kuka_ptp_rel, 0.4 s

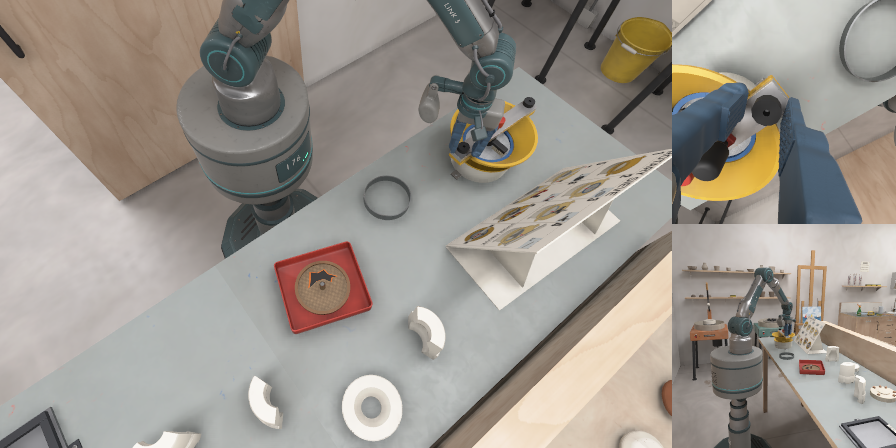R joints -19 29 106 0 44 -90, 529 175 148, 0 0 -100, -94 -33 0, 36. Torso joints 258. Base. Camera 640 -478 928, -26 36 -90, 81 58 0

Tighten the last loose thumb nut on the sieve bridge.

PTP_REL {A1 1.02, A2 0.83, A3 -1.32, A4 0.05, A5 0.39, A6 -45.36}
GRIP(0.0)
